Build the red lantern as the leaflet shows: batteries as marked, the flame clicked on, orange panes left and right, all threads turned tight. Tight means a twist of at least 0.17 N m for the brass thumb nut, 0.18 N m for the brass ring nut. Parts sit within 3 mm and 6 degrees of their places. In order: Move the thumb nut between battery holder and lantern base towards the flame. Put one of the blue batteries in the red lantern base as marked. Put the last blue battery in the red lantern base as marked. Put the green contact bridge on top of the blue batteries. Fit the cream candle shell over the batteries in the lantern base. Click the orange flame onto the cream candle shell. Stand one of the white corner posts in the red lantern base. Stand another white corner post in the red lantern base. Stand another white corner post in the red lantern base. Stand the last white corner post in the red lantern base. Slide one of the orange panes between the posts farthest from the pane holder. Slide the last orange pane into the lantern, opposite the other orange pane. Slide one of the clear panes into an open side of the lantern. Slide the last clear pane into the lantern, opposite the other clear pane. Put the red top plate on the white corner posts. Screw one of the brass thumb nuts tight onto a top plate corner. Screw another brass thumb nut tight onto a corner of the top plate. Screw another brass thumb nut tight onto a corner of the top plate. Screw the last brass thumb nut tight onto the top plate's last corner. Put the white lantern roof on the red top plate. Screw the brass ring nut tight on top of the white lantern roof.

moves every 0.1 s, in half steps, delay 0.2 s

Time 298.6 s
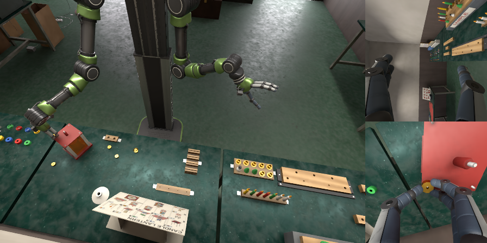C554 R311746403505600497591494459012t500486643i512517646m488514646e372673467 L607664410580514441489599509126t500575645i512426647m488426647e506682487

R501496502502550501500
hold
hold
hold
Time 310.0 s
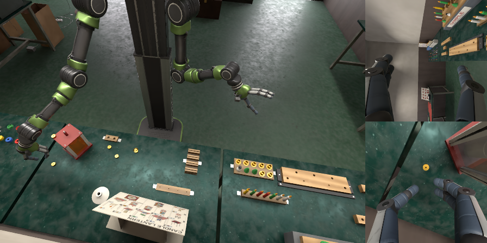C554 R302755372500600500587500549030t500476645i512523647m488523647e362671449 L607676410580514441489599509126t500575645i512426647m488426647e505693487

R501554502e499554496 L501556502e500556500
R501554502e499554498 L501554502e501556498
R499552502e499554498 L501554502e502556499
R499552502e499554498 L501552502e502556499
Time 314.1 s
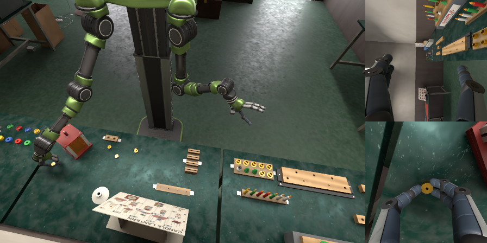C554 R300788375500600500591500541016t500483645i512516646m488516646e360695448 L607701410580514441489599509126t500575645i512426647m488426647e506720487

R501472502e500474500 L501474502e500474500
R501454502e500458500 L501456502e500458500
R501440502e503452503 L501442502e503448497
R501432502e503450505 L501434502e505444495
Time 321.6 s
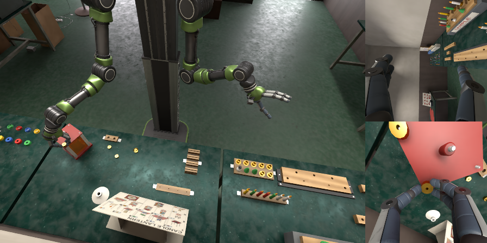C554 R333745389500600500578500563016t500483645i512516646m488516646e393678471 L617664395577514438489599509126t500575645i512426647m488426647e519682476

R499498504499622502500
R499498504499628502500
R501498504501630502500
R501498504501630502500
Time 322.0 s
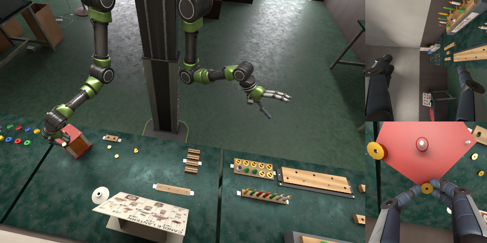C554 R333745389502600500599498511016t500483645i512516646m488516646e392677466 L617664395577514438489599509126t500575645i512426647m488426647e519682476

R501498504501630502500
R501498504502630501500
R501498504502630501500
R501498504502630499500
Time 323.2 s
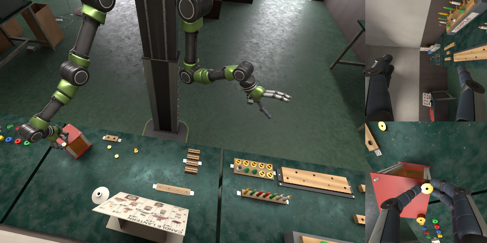C554 R334746389499600499458499409016t500483645i512516646m488516646e372656439 L617664395577514438489599509126t500575645i512426647m488426647e519682476

R502498501501630498500
R502498501499630498500
R502498501499630498500
R502498501498628499500
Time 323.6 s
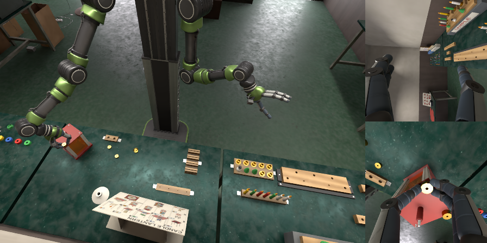C554 R334745389499600500409499458016t500483645i512516646m488516646e368656443 L617664395577514438489599509126t500575645i512426647m488426647e519682476

R500498500498628499500
R500498500498630499500
R500498500498630499500
R500498500498630499500
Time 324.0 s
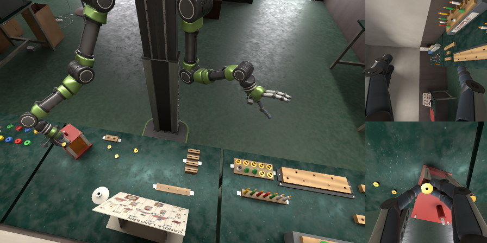C554 R334745389499600501404499527016t500483645i512516646m488516647e372665454 L617664395577514438489599509126t500575645i512426647m488426647e519682476

R500498500498628499500
R499498502498628499500
R499498502498622499500
R499498502496590501500
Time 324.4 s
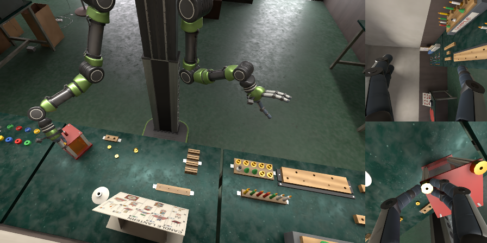C554 R334745388500600501444499583016t500483645i512516646m488516647e380673464 L617664395577514438489599509126t500575645i512426647m488426647e519682476

R499498502496552501500
hold
hold
hold
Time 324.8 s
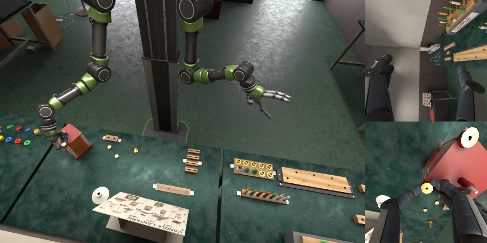C554 R334745388500600500488500599016t500483645i512516647m488516647e387677470 L617664395577514438489599509126t500575645i512426647m488426647e519682476

hold
Rt500506498i500496499m500495498
R501498502500492500500t500502499i500499499m500498499
R501496502502456501500t500499500i500501500m500501500
R501496504502414501500t500498500i500502500m500502500
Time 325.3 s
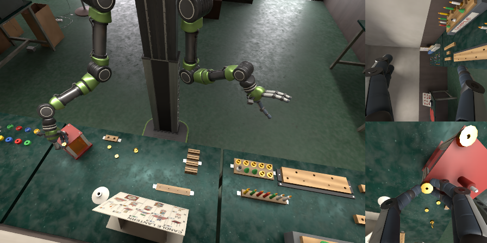C554 R334745388500600500489500599016t500483645i512516647m488516647e388677471 L617664395577514438489599509126t500575645i512426647m488426647e519682476

R501494502500380500500t500497500i500503500m500504500
R501496502499362498500t500496500i500505500m500505500
R501496502499356498500i500504500
R501496502499354498500i500503500m500503500
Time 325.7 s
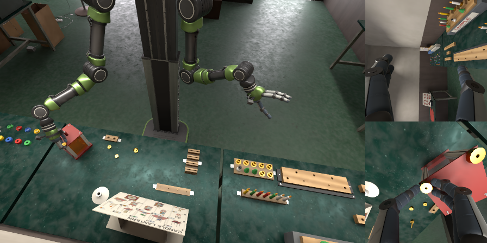C554 R334745389499600501455499589021t500480645i512518647m488518647e384675467 L617664395577514438489599509126t500575645i512426647m488426647e519682476

R503494503501352498500i500502500
R503494503501352498500
R503494503503352497500
R503496503503354497500
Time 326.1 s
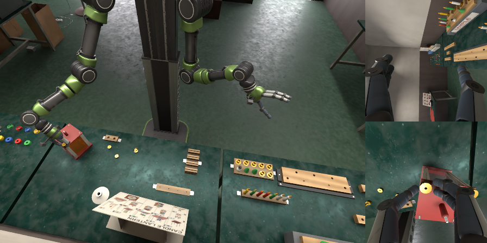C554 R333745389498600500405499531028t500477645i512522647m488522647e374667456 L617664395577514438489599509126t500575645i512426647m488426647e519682476

R503494503502354499500
R503496505502352499500
R503496505502352499500
R503496505502352501500
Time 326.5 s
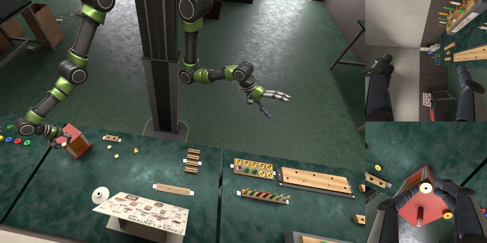C554 R333745389499600499416499445028t500477645i512523647m488522647e368657444 L617664395577514438489599509126t500575645i512426647m488426647e519682476

R501496502502352501500
R501496504503352503500
R499496502503352503500
R499498504501352502500
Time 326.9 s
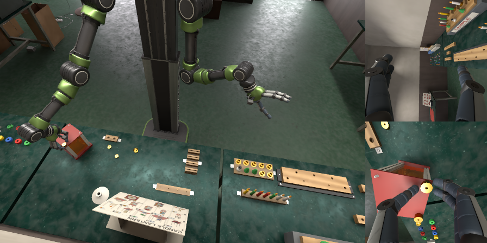C554 R334745389501600499472499404028t500477645i512523647m488522647e373656440 L617664395577514438489599509126t500575645i512426647m488426647e519682476

R499498504501352502500
R499498504501352502500
R499498502501352504500
R499498502499352504500
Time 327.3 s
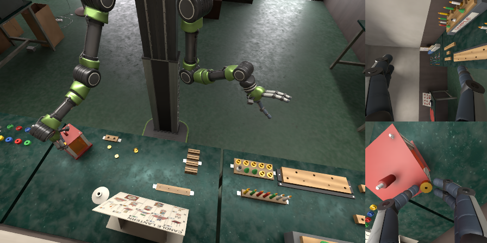C554 R333745389501600499549499413028t500477645i512523647m488522647e382665447 L617664395577514438489599509126t500575645i512426647m488426647e519682476

R499500502499352504500
R499500502498352501500
R499500502497354503500
R498498499497360503500
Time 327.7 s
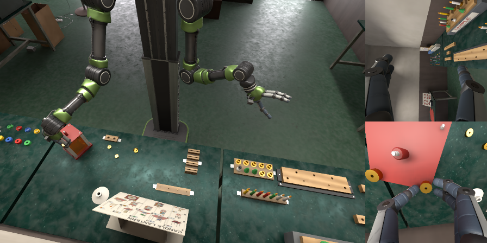C554 R334745389502600501599498485028t500477645i512523647m488522647e390674459 L617664395577514438489599509126t500575645i512426647m488426647e519682476

R496500499495398505500
R496504499495440503500
hold
hold
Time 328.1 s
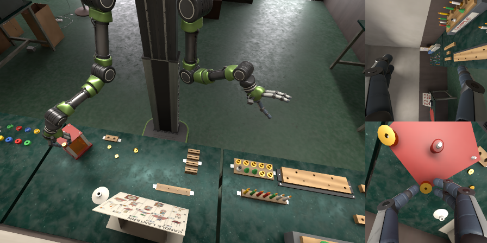C554 R333745389500600501586499551028t500477645i512523647m488522647e393678469 L617664395577514438489599509126t500575645i512426647m488426647e519682476

hold
hold
hold
R500498500t500504500i500496500m500496500
R498496499i500495500m500495500
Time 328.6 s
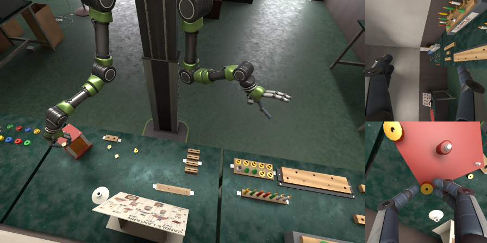C554 R333746389500600500582500557028t500477645i512523647m488522647e394678471 L617664395577514438489599509126t500575645i512426647m488426647e519682476

R498496499500502500500t500504500i500495500m500495500
R499496502500508500500t500504500i500495500m500495500
R499496502500540500500t500504500i500495500m500495500
R499496502500576500500t500504500i500495500m500499500
R499498504500606500500t500502499i500498499m500498499
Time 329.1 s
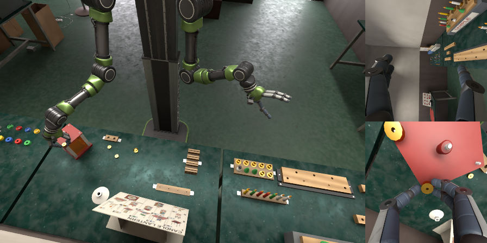C554 R333746389500600500582500557020t500481645i512518647m488518647e394678471 L617664395577514438489599509126t500575645i512426647m488426647e519682476

R497498503499620502500t500506497i500497498m500496498
R497498503499626502500t500508496i500495497m500493497
R499496504501628502500t500507497i500496498m500495498
R499496504501630502500t500505499m500496499
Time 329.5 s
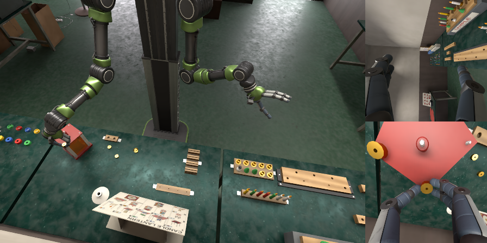C554 R333746389501600500599499512017t500482645i512516647m488516647e392676465 L617664395577514438489599509126t500575645i512426647m488426647e519682476

R501496504501630502500
R501496504502630501500t500507498i500495499m500495499
R501496504502628501500t500508497i500494498m500494498
R501496504502628501500
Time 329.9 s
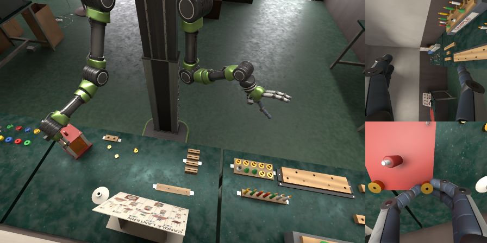C554 R333746389500600499584499445017t500482645i512516646m488516646e387671454 L617664395577514438489599509126t500575645i512426647m488426647e519682476

R501496504502628501500
R501496502501628498500
R503496503501628498500
R503496503501630498500
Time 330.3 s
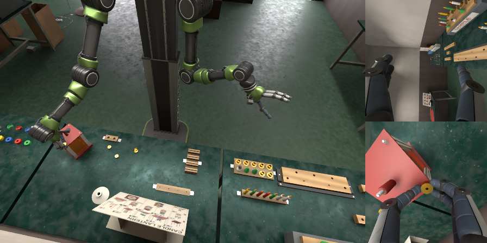C554 R333746389500600499537500407016t500483645i512516646m488516646e380662444 L617664395577514438489599509126t500575645i512426647m488426647e519682476

R503496503501630498500
R503496503501630498500
R502496501501630498500
R502496501501628498500
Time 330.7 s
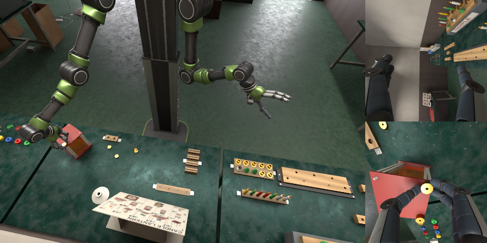C554 R334746389499600500460499408016t500483645i512516646m488516646e371655439 L617664395577514438489599509126t500575645i512426647m488426647e519682476

R502496501498628499500
R502496501498628499500
R502496501498630499500
R500496500499630498500
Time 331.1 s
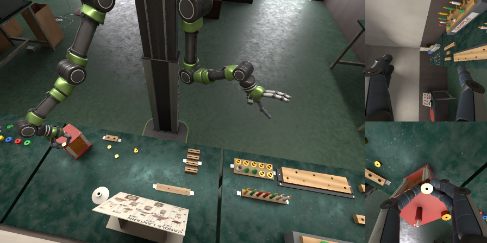C554 R334746389499600500410500456016t500482645i512516646m488516646e368657444 L617664395577514438489599509126t500575645i512426647m488426647e519682476

R501496498499630498500
R501496498498628499500
R501496498498628499500
R500496500498628499500
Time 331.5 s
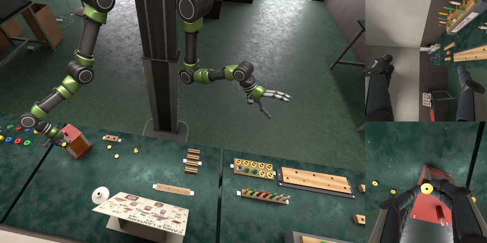C554 R334746389500600501403499524016t500482645i512516646m488516646e373666454 L617664395577514438489599509126t500575645i512426647m488426647e519682476

R500496500498628499500
R499496502498628501500
R499496502498622501500
R499496502496590501500
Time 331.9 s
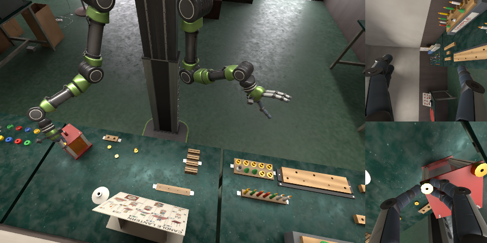C554 R334746388500600501441499581016t500482645i512516646m488516646e381673464 L617664395577514438489599509126t500575645i512426647m488426647e519682476

R500496500496552501500
hold
hold
hold
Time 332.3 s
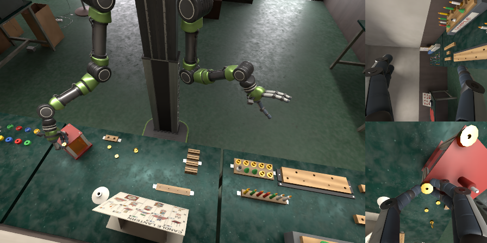C554 R334746388500600500492500600016t500483645i512516646m488516646e388677470 L617664395577514438489599509126t500575645i512426647m488426647e519682476

hold
R499496502t500506498i500496499m500495499
R499496502500492500500t500502500i500498500m500498500
R501496504502456501500t500499500i500501500m500501500
R501494504502412501500t500498500i500502500m500502500
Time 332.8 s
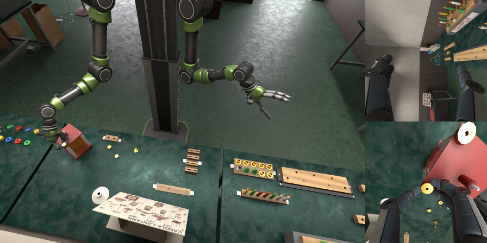C554 R334746388500600500495500600016t500483645i512516646m488516647e388677471 L617664395577514438489599509126t500575645i512426647m488426647e519682476

R501496504500378500500t500497499i500503499m500503499
R501498502501360498500t500497500i500504500m500504500
R501498502499354498500t500497500i500503500m500503500
R501496502499352498500
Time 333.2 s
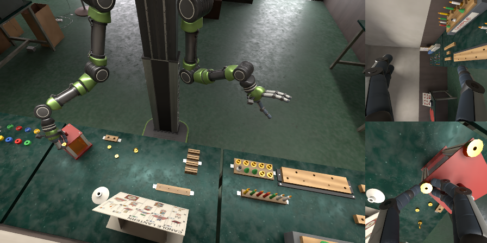C554 R333745389499600501468499595020t500480645i512518647m488518647e384675467 L617664395577514438489599509126t500575645i512426647m488426647e519682476

R503496503499352496500t500499500i500502500m500502500
R505496504501352496500
R505494504503352497500
R505494504502352499500t500499500m500501500
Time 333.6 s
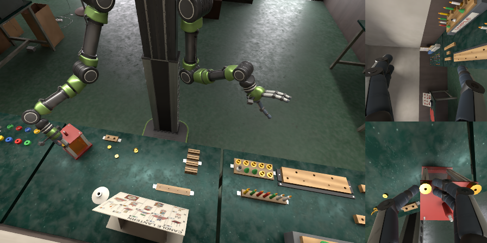C554 R333746389498600500410498544026t500477645i512521646m488521647e374668457 L617664395577514438489599509126t500575645i512426647m488426647e519682476

R503494503502350499500
R503496505502350499500
R503496505502350499500
R503496505504350501500
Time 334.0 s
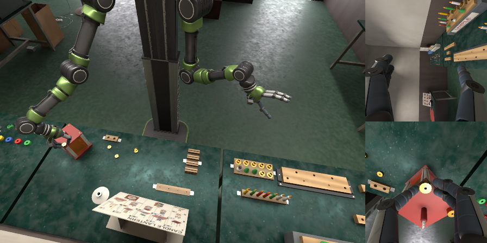C554 R333745389499600499410499457028t500477645i512522646m488522647e368657445 L617664395577514438489599509126t500575645i512426647m488426647e519682476

R503496505504352501500
R501498504503352503500
R501498504501352502500
R501498504501350502500
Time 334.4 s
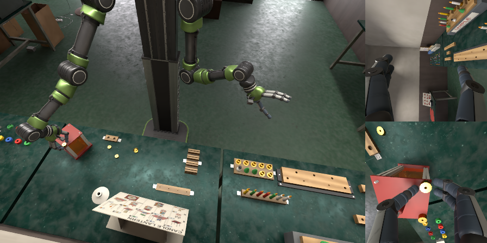C554 R333745389500600499469499405029t500476645i512522646m488522647e372655439 L617664395577514438489599509126t500575645i512426647m488426647e519682476

R499498504501350502500
R499498504501350502500
R499498504501350504500
R499500502501350504500
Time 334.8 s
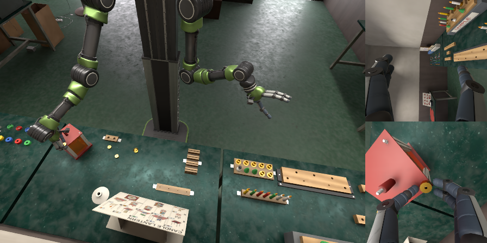C554 R333745389501600499547498412029t500476645i512522646m488522647e382665446 L617664395577514438489599509126t500575645i512426647m488426647e519682476

R499500502499350504500
R499500502499350504500
R499498502497354503500
R498498499495360503500
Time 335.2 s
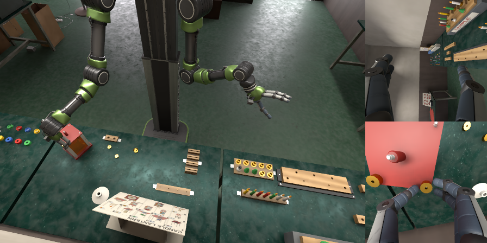C554 R333745389502600501593499464029t500476645i512522646m488522647e390673459 L617664395577514438489599509126t500575645i512426647m488426647e519682476

R496496499495396503500
hold
R498498499495474503500
hold
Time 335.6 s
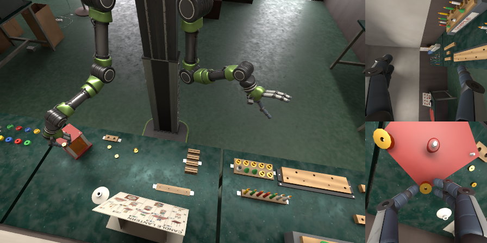C554 R333745389501600502588498547029t500476645i512522646m488522647e393678469 L617664395577514438489599509126t500575645i512426647m488426647e519682476

hold
hold
R499498502t500503500i500497500m500496500
R499498502500500500500t500504500i500496500m500495500
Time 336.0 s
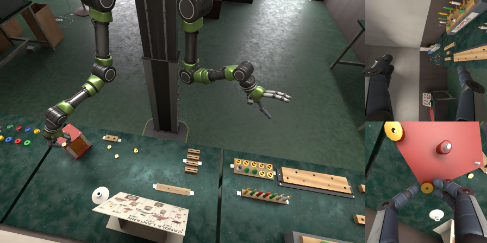C554 R333745389500600500583500556029t500476645i512522646m488522647e394678471 L617664395577514438489599509126t500575645i512426647m488426647e519682476

Ri500496500m500495500
Rt500504500i500496500m500495500
Rt500504500i500496500m500495500
Rt500504500i500496500m500499500
Rt500501500i500499500m500498499
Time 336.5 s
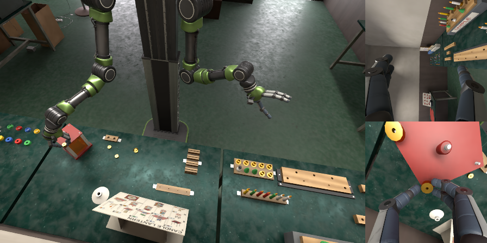C554 R333745389500600500583500557020t500481645i512518646m488518647e394678471 L617664395577514438489599509126t500575645i512426647m488426647e519682476

Rt500503499i500498499m500496498
Rt500505498i500496498m500494498
hold
Rt500506498i500495498m500494498
hold
R499498502500506500500
R499498502500536500500i500496499
R499498504500572500500
R499498504500604500500
